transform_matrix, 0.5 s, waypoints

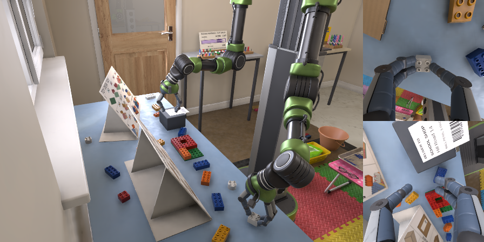R 481 -168 136, 0 0 -100, -94 33 0, 46, tips 0 -32 145, 12 31 146, -12 31 147. L 457 473 35, 0 0 -100, 41 -91 0, 26, tips 0 20 144, 12 -23 146, -12 -22 146. Base. Camera 899 861 660, -37 -80 -47, -91 42 1
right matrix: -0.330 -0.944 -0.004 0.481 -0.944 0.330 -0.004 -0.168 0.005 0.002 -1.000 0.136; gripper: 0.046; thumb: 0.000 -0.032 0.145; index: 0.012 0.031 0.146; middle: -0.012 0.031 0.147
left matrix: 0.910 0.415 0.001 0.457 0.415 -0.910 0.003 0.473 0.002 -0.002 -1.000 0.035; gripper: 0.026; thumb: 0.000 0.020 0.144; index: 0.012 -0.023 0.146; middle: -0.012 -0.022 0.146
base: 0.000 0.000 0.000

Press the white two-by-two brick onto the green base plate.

right matrix: -0.330 -0.944 -0.003 0.481 -0.944 0.330 -0.004 -0.168 0.005 0.002 -1.000 0.136; thumb: 0.000 -0.031 0.145; index: 0.012 0.030 0.146
left matrix: 0.958 0.287 0.002 0.459 0.287 -0.958 0.004 0.368 0.003 -0.003 -1.000 0.079; gripper: 0.011; thumb: 0.000 0.002 0.136; index: 0.012 -0.007 0.141; middle: -0.012 -0.006 0.140
